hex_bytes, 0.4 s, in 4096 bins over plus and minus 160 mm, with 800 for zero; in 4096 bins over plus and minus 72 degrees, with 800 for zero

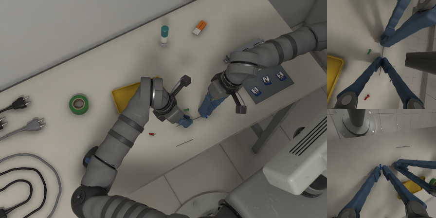R 189 1360 564, -33 93 -18, -80 -37 -46, 6. L 126 1366 530, 46 89 1, 50 -25 -83, 0. Camera 1388, 4 92 39, 100 -4 0

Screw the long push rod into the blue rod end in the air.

7E57A86467E88017B2FFF80586C6B27B78605A5FFF
